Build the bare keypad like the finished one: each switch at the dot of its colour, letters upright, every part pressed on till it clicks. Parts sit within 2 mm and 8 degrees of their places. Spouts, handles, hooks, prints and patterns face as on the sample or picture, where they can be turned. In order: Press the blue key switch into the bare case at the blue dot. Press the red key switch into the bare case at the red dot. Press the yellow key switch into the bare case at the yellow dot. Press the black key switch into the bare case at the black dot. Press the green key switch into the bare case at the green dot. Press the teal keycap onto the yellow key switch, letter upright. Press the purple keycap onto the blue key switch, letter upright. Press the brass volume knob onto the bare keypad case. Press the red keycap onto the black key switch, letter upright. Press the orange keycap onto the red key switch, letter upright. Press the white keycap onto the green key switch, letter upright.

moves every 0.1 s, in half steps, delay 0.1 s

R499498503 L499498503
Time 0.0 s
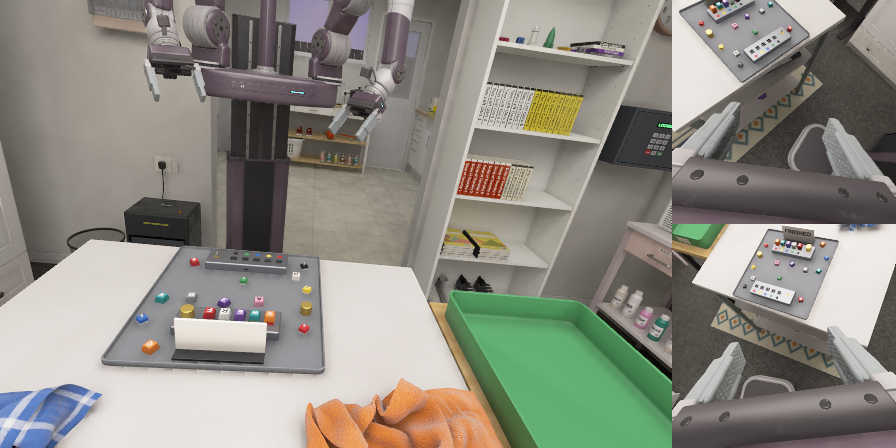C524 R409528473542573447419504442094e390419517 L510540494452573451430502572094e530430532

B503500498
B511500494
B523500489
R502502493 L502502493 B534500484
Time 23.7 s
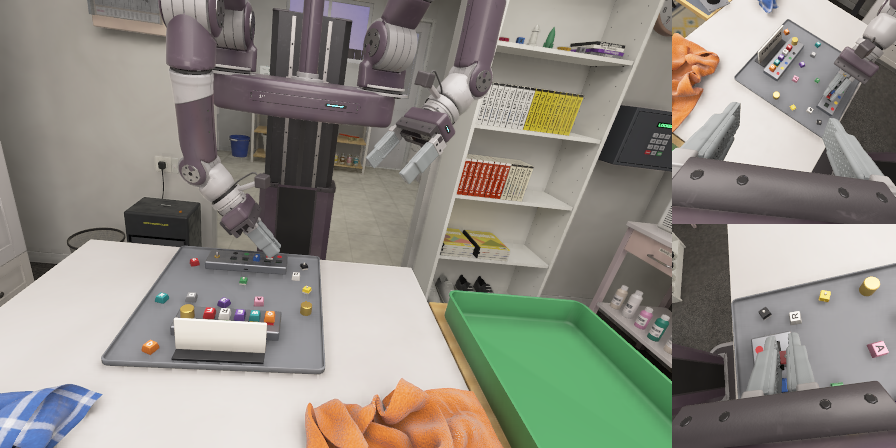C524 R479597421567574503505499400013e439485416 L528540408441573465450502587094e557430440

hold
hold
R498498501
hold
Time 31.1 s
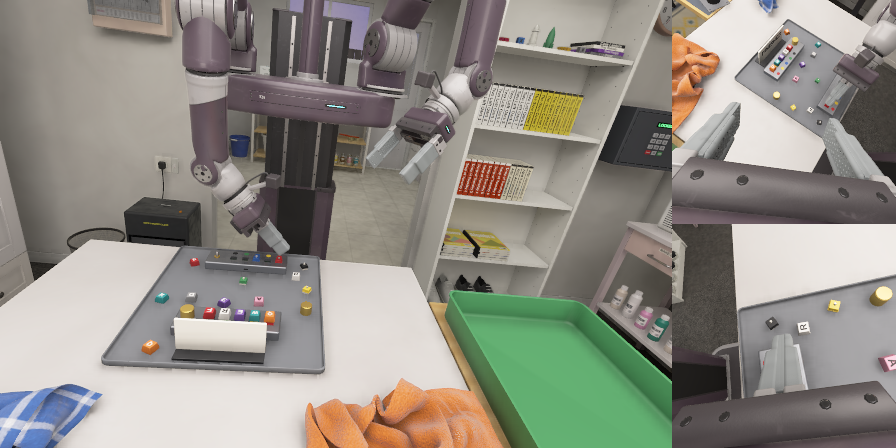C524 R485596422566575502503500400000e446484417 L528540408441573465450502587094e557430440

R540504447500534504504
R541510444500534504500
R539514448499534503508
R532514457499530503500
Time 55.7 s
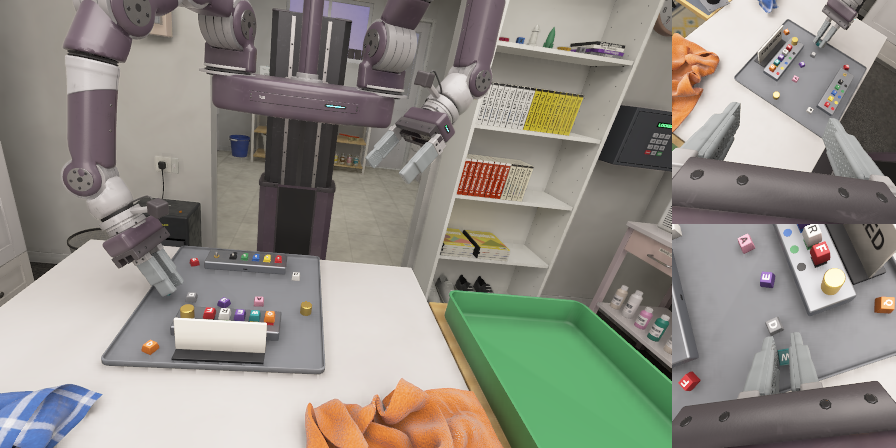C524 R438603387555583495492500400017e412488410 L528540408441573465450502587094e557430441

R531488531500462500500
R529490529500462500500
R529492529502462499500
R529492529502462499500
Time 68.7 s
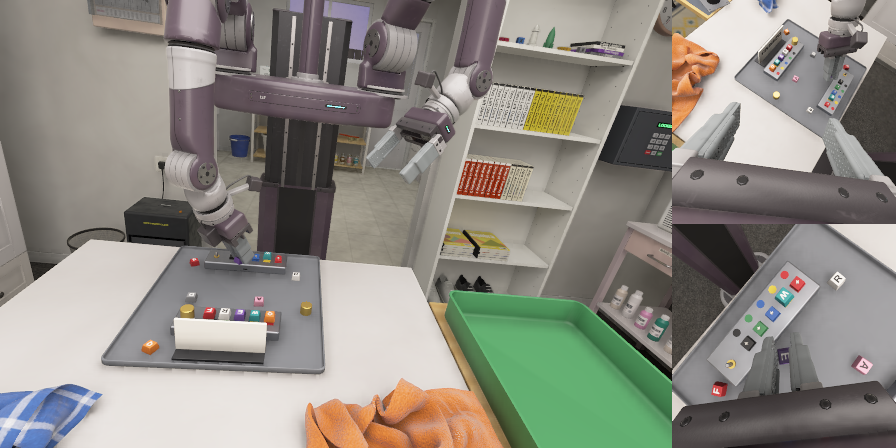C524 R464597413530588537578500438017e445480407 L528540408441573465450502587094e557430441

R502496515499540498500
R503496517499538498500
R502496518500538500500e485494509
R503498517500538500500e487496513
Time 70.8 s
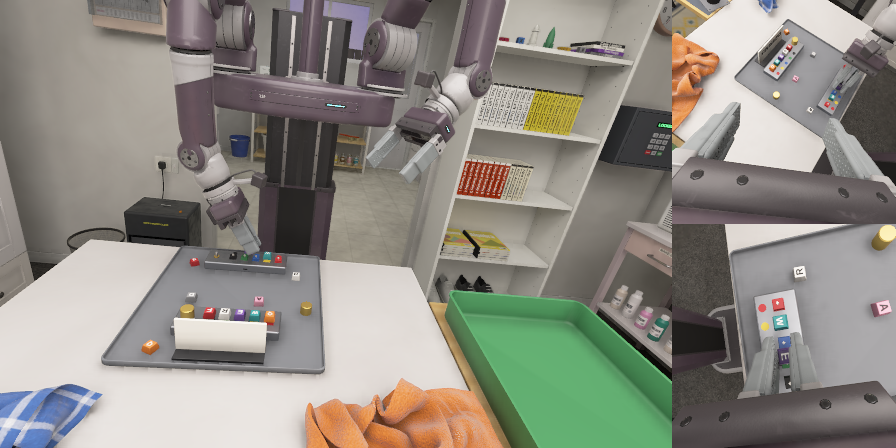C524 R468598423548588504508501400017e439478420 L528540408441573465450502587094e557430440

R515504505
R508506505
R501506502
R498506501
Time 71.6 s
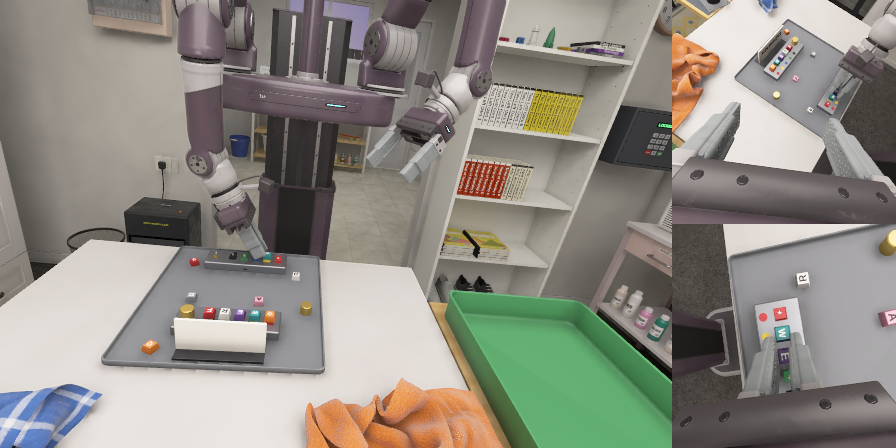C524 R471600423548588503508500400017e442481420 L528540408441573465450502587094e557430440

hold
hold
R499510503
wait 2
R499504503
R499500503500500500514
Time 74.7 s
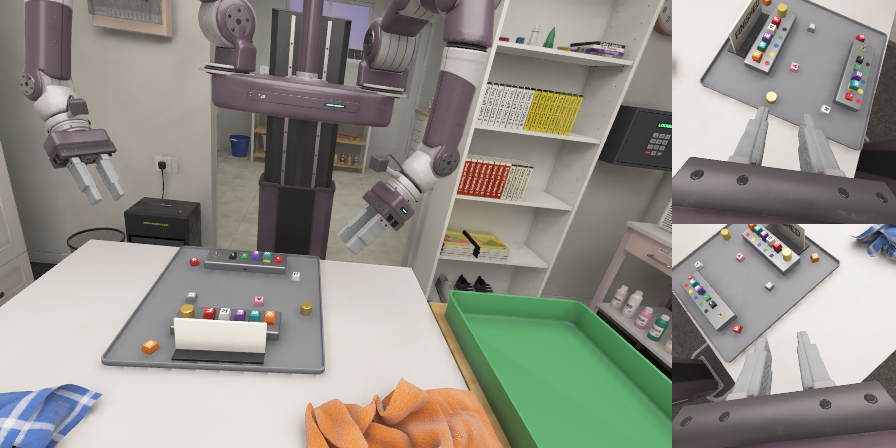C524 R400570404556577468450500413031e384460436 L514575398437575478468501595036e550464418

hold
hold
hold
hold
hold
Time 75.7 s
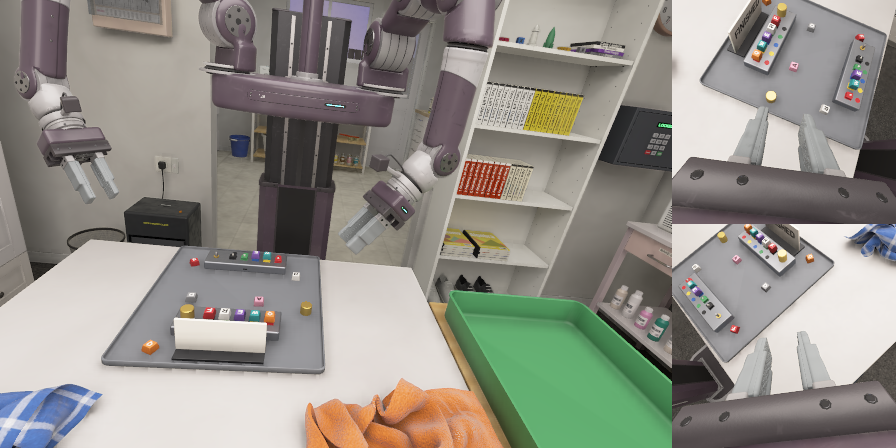C524 R400569403556576467449500414031e383460437 L514575398437575478468501595036e550464418

L500500500
L492508495502504499500
L484522489502508499500
L470538478501514497500
L459552471501518497500
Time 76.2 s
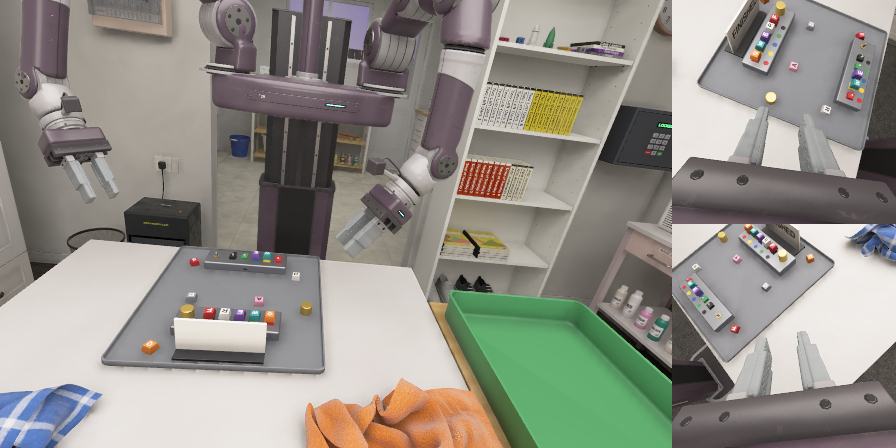C524 R399569403556576467449500414031e383460437 L513577397437575480471501596036e548466417

L451562467501520497500
L450566465501520497500
L458558470501518497500
L469546477499514498500
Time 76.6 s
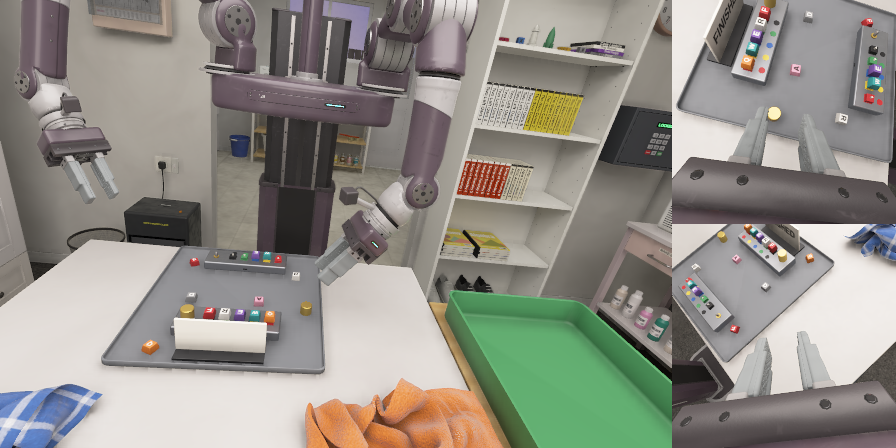C524 R399569403556576467449500414031e383460437 L502590390436577491485500599036e539479411

L482530485499508498500
L491518494
L499506498500502500500
hold
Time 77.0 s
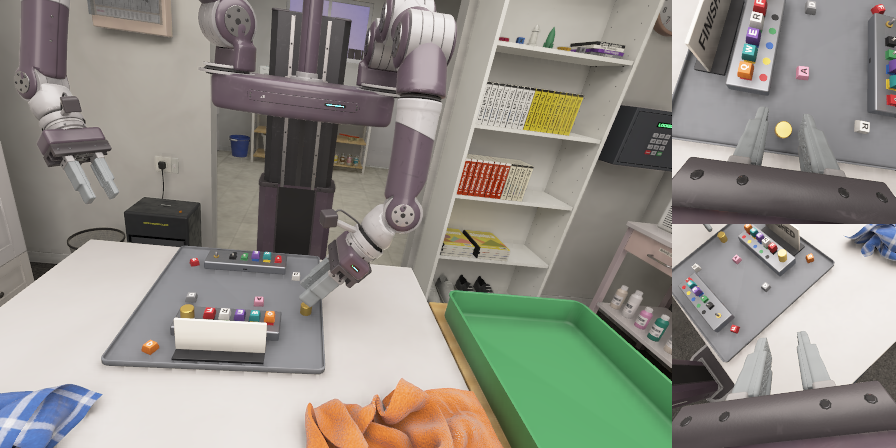C524 R399569403556576467449500414031e383459437 L497598386437577496492499600036e534487410

hold
hold
L499508506
L495518508498498501500
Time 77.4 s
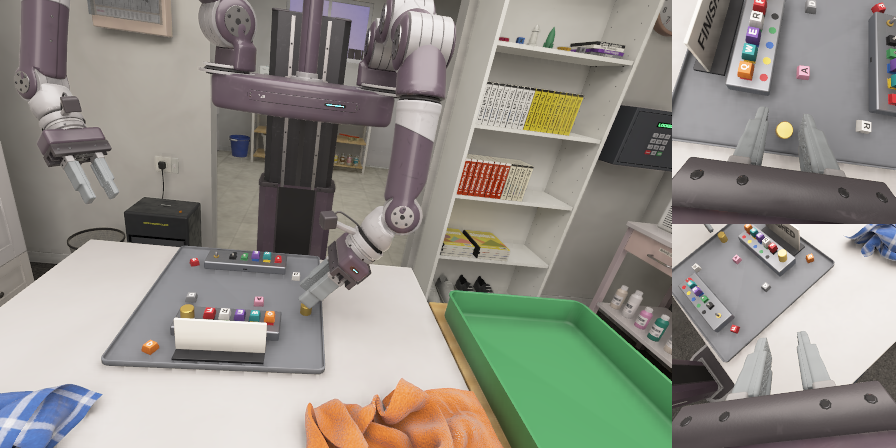C524 R399569403556576467449500414031e383460437 L497598386437577496493499600036e534488410

L494526509
L497526507
L500520504
L501512502
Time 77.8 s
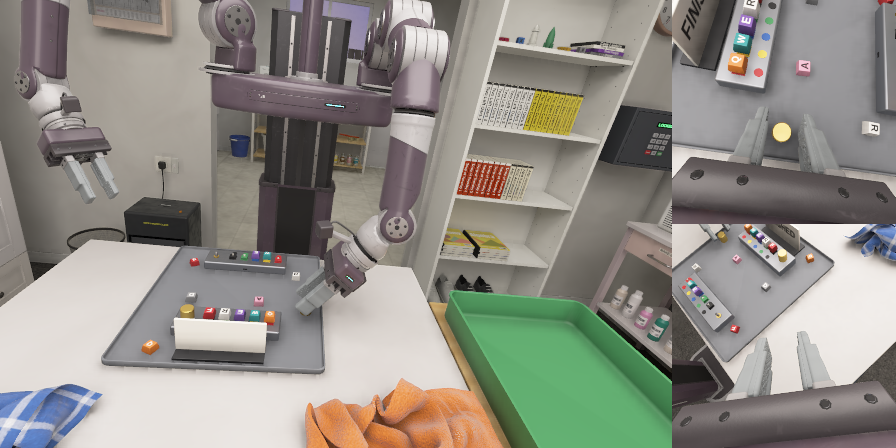C524 R399569403556576467449500414031e383460437 L496604387436577495492500600036e533493410

L501506502
hold
hold
L501498502500500500464
hold
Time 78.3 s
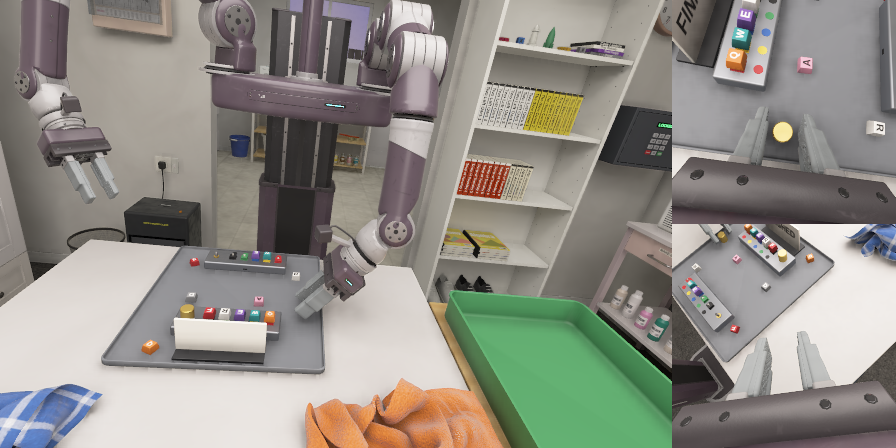C524 R399569403556576467449500414031e383460437 L496605387436577495492500600036e533495411

hold
hold
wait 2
L499486506
L490474511
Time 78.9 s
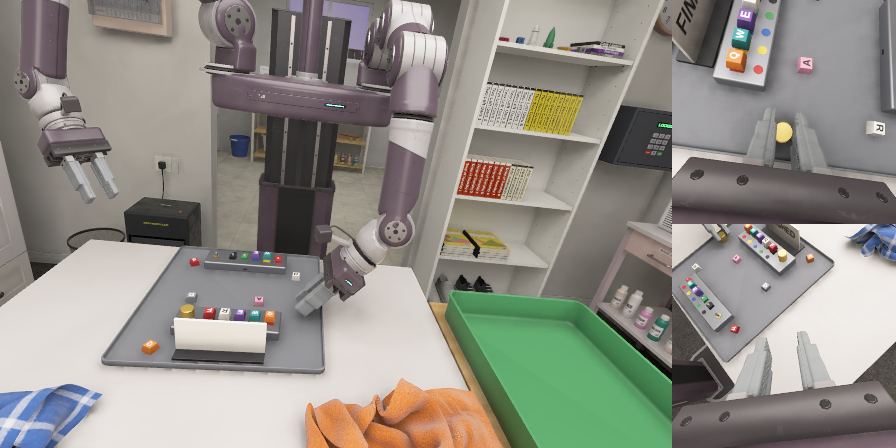C524 R399569403556576467449500414031e383460437 L496605387436577495492500600021e533495411

L471470525
L450472540
L433476551
L423480559
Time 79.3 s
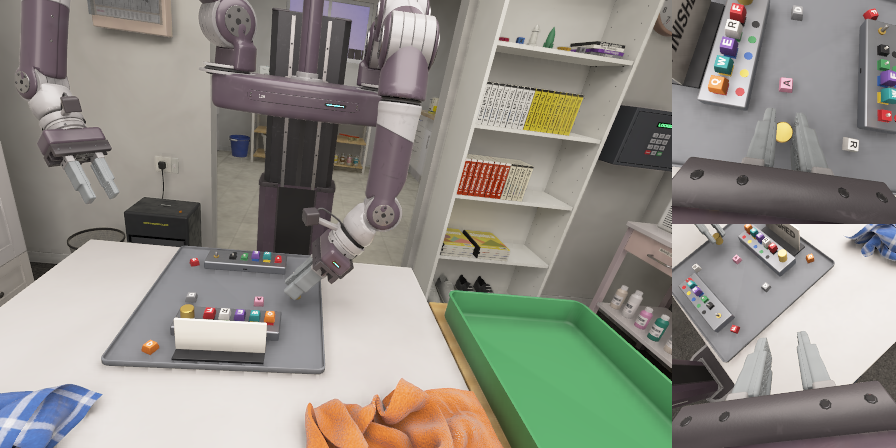C524 R399569403556576467449500414031e383460437 L488599393437577495492500600021e528488411

L420482561
Re501500502 L420484561e421482516
L422488560500502500500
L422490560
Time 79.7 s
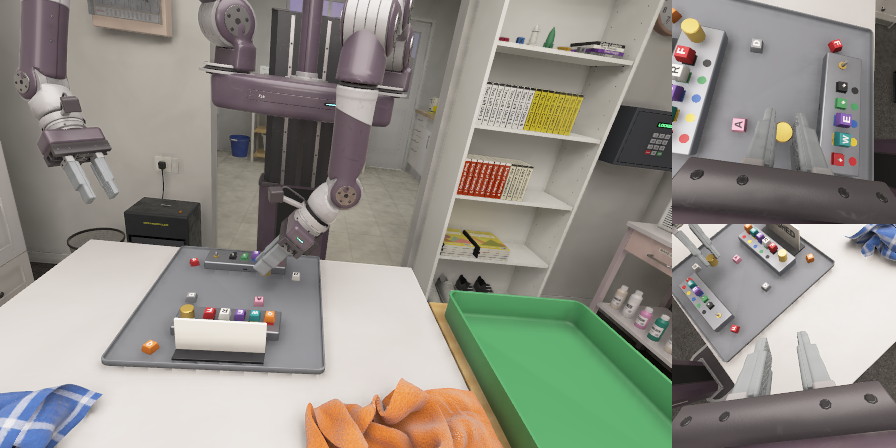C524 R399569403556576467449500414031e383460437 L470596405437577495492500600021e512483414

L425490558
L430492555
L443496545
L460498534
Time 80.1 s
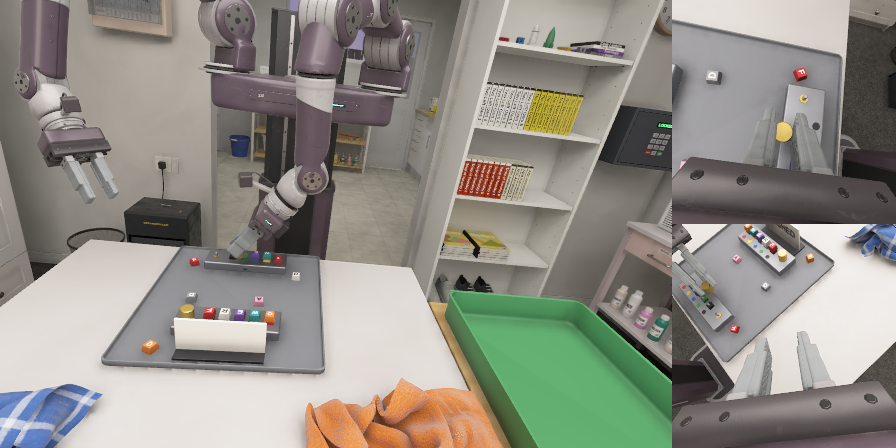C524 R399569403556576467449500414031e383460437 L454595417437577495493500600021e495481422

L478498521
L489500509
hold
L501498502
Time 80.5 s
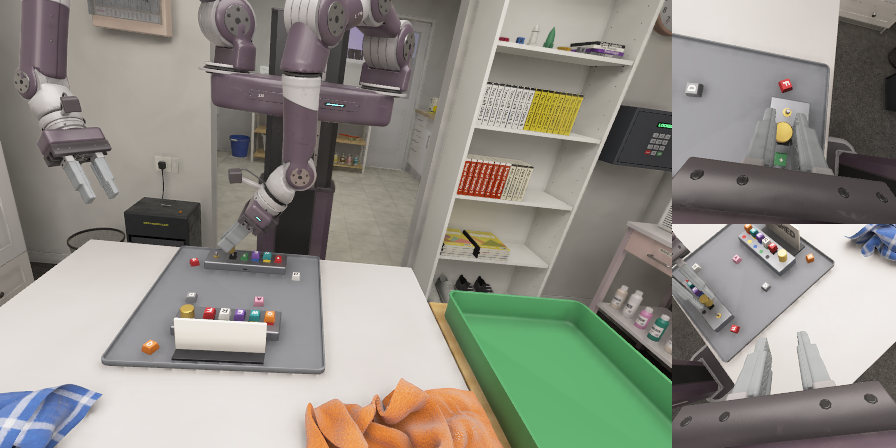C524 R399569403556576467449500414031e384460437 L449595421436577496493500600021e489482426

hold
hold
L488500503
L474502504
L470502504
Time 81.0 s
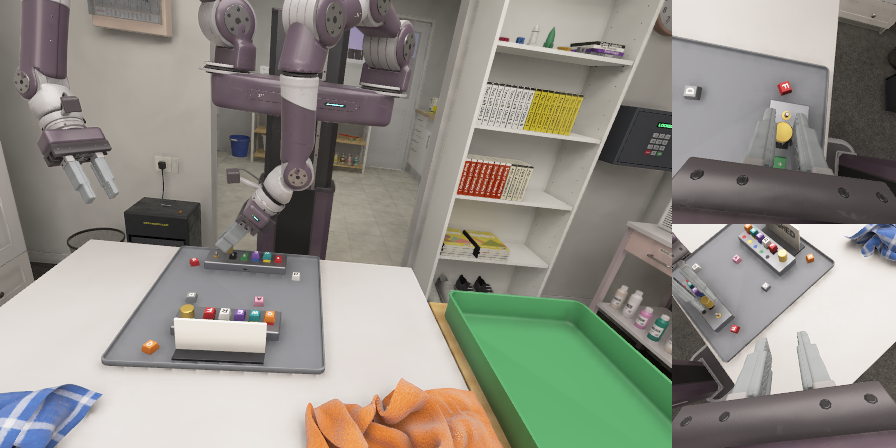C524 R399569403556576467449500414031e383460437 L447595421436577496493500600021e488482426

L473504505
L482504504
L490504504
L497506502
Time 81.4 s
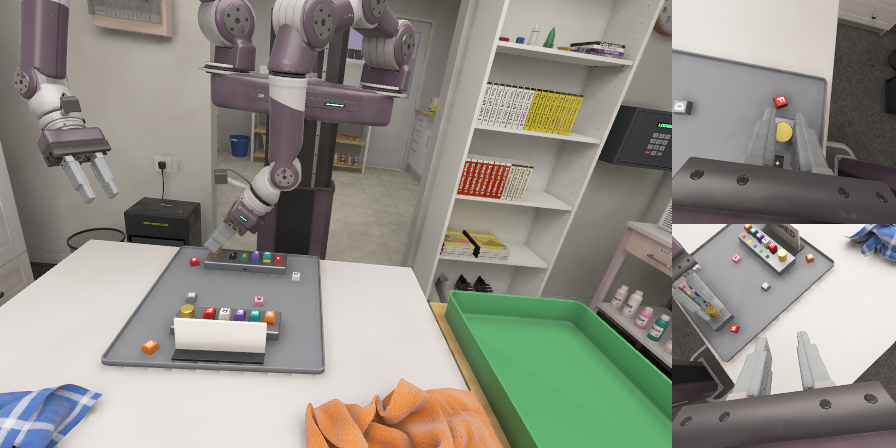C524 R399569403556576467449500414031e383460437 L442596421436577496493500600021e484483429

L501508502
L501506502
L501506502497498499500
L501506502
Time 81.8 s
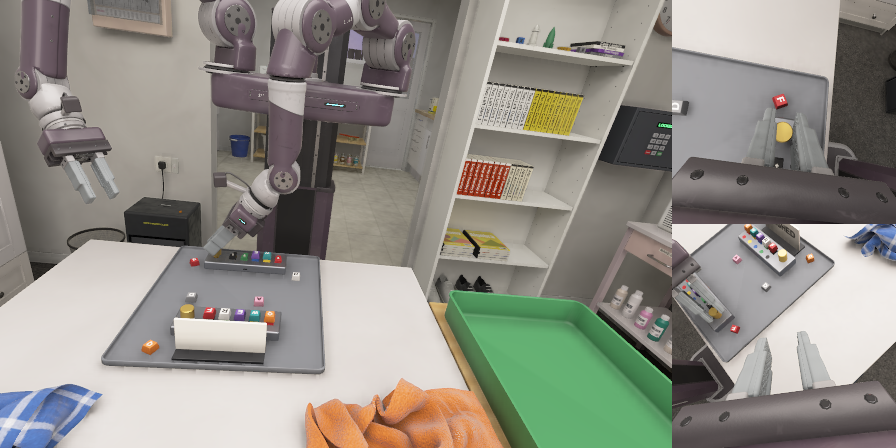C524 R399569403556576467449500414031e383460437 L442598421436577496493500600021e484485429

L501508502500500500500
L501508502
L501508502
L501512502
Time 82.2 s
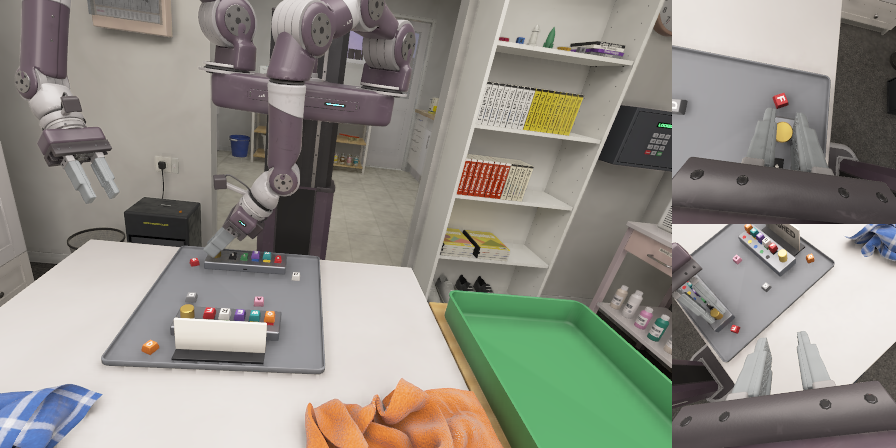C524 R400569403556576467449500414031e383460437 L442599421436577495492500600021e484486429

L501516502
hold
hold
L501508502
L501500502499500498514
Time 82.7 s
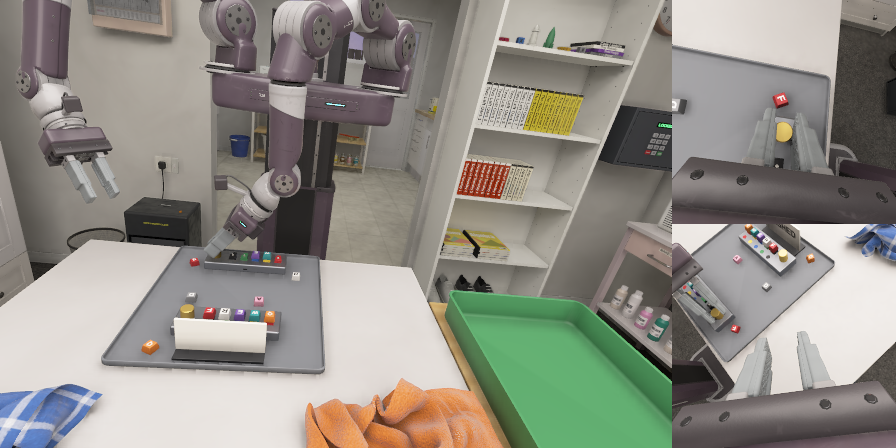C524 R400569404556576467449500414031e383460437 L442599421436576495492500600021e484487429

hold
hold
hold
L502494503
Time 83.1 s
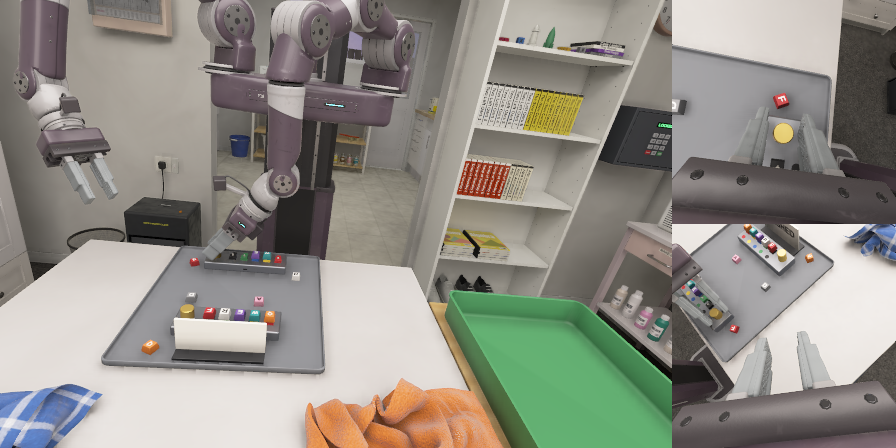C524 R399569403556576467449500414031e383460437 L441600421436577495492500600035e484487429

L501486502499502498500
L500478500498506497500
L496478500495514491500
L494482501494520487496
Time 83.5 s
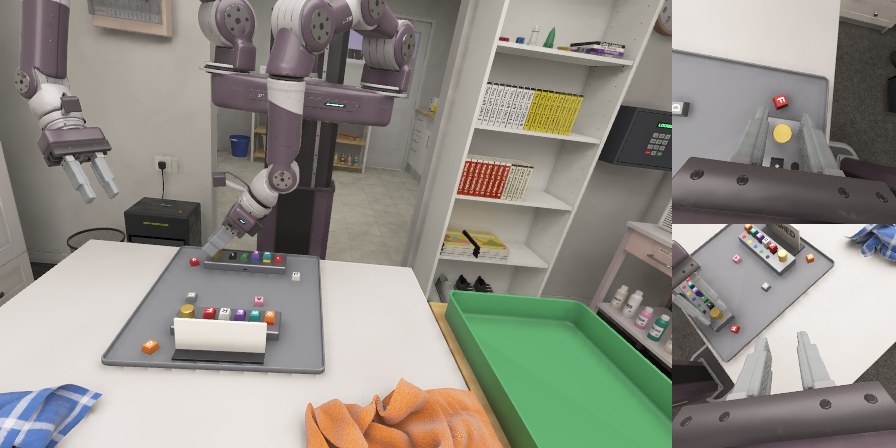C524 R399569403556576467449500414031e383460437 L441597421437578496494501600035e483484429

L489486502492526484500
L489490502491530482500
L489494502491530482500
L491496501491530482500
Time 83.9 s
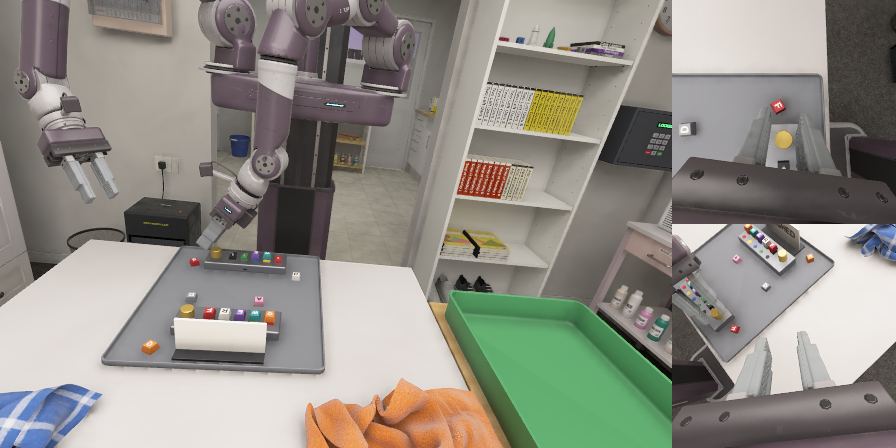C524 R399569403556576467449500414031e383460437 L439594421446584502513506599031e480478431

L491498501490530480500
L491498501490530480500
L491500501490530480500
L491500501491530482500
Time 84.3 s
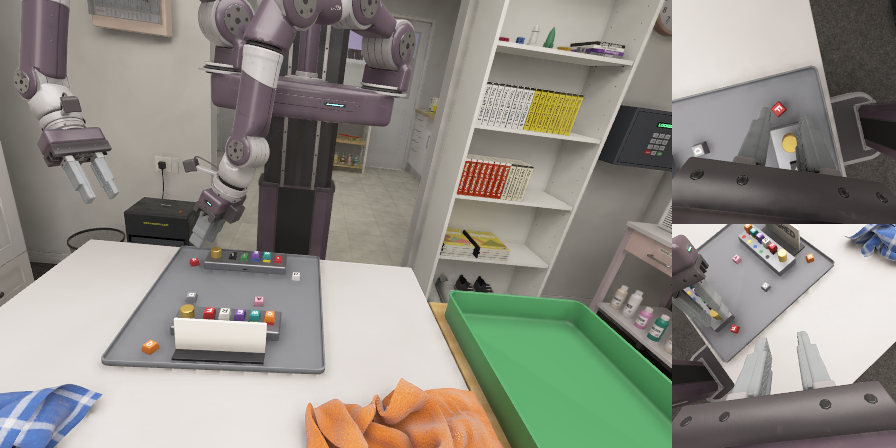C524 R399569403556576467449500414031e384459437 L437594421460591506535509593031e476476432

L489500502491530482500
L492502502491530482500
L491504501490530483500
L491506501491530482500
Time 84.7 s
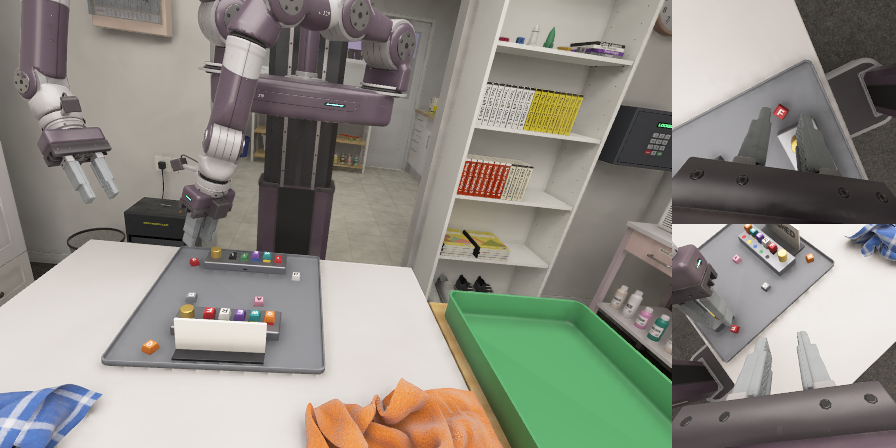C524 R399569403556576467449500414031e384459437 L434595421474596507556509583031e470476434

L492508502490530480500
L496510500490530480500
L496514500490530483500
L496514498491526485500
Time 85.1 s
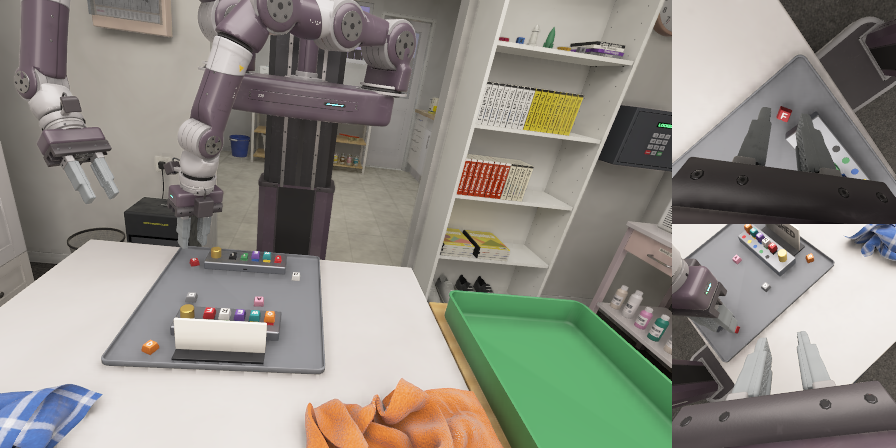C524 R399569403556576467449500414031e384459437 L432597421489599505573505568031e466479438

L497518499492520486500
L498518501494516490500
L499512503
L501506502
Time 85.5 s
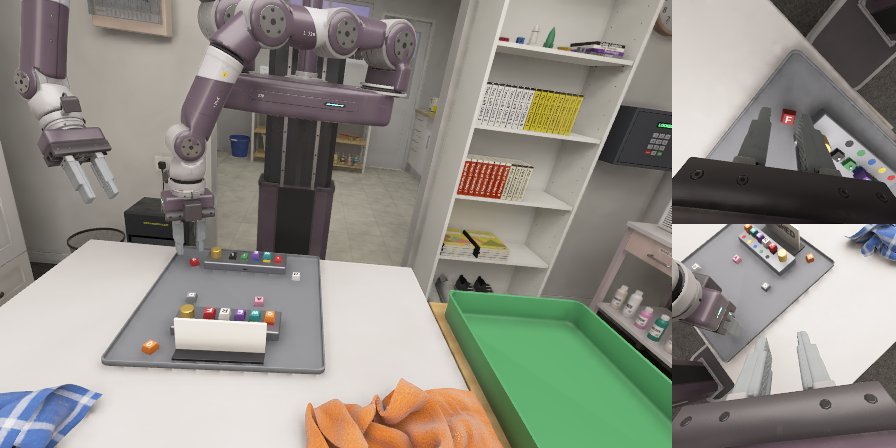C524 R399569403556576467449500414031e384459437 L431601421499600500583500555031e464485442

L503502501500500500500
hold
L501498502
hold
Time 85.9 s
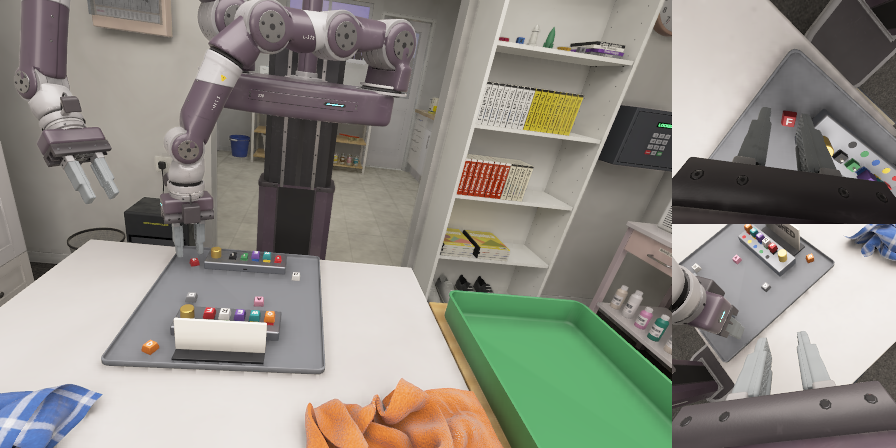C524 R399569403556576467449500414031e384459437 L431602421500600500584500554031e463487442

L502498503500500500492
L506502501
L510508501500498500500
L511514503
L511516503500498500500
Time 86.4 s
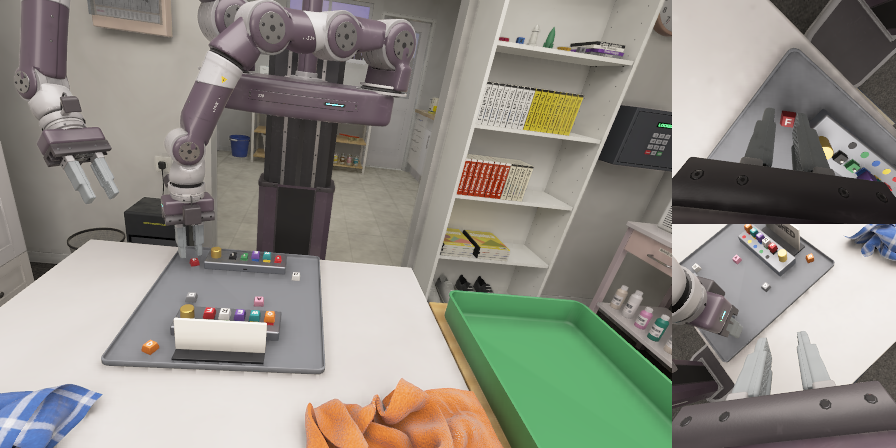C524 R399569403556576467449500414031e384459437 L432603421500600500584500555023e464487442

L509518504
L507518503
L502512503
L501508502
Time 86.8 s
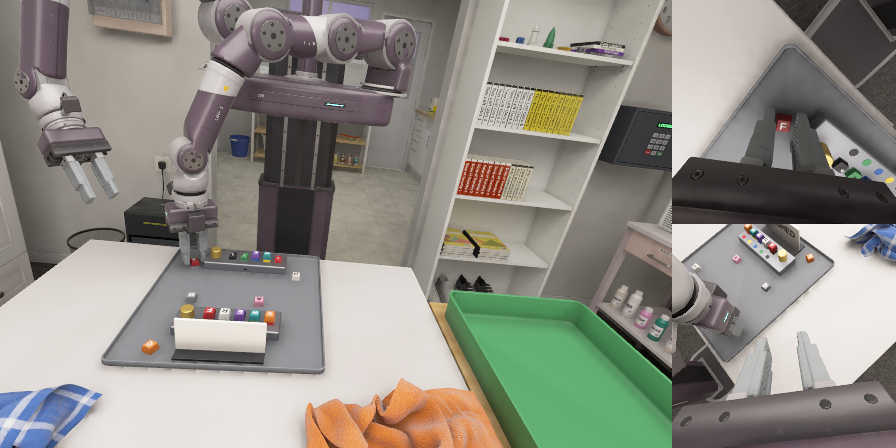C524 R399569403556576467449500414031e384459437 L433607421500600500583500555023e464491442

hold
hold
L501498502498498501477
hold
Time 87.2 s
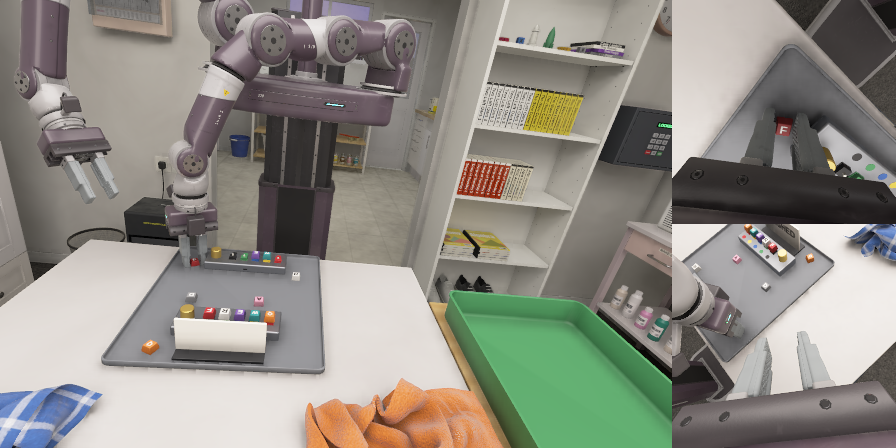C524 R399569403556576467449500414031e384459437 L433608421500600500583500555023e464492442

L501498502500500500500
hold
hold
hold
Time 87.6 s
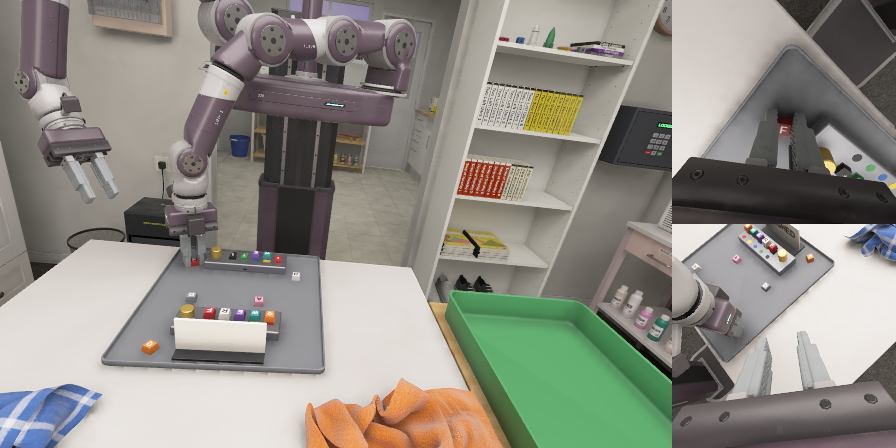C524 R399569403556576467449500414031e384459437 L433608421500600500583500556017e464492442

L504482502
L504466502500502500500
L506460506500512500500
L509464506500524500500
L511472507500534500500
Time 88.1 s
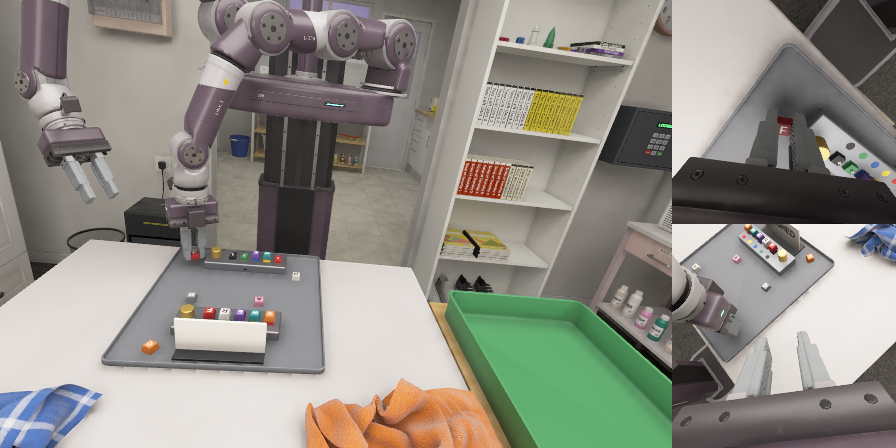C524 R399569403556576467449500414031e384459437 L433603421500600500585500553017e464486441

L512482509502538499500
L512486509502538499500
L514488508500538500500
L514490508500538500500
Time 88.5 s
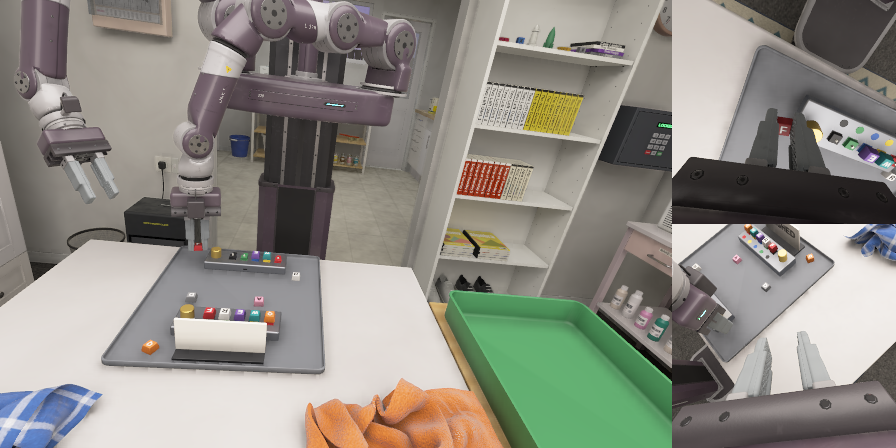C524 R399569403556576467449500414031e384459437 L435599422500600500596500529017e464481441

L514492508500538500500
L513492506500538500500
L514494508500540500500
L513494506500540500500
